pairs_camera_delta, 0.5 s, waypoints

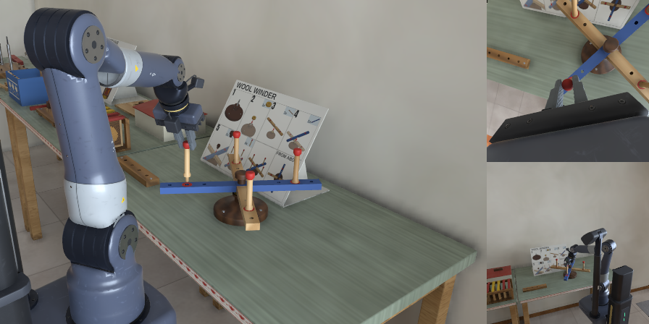R -143 -47 1211, 12 68 72, 94 16 -31, 20. Base. Camera 625, 3 -92 -38

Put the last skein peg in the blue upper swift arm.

position x=-1 y=+10 z=+5 grip=-11 | base forward=+0 left=+0 turn_left=+0.0
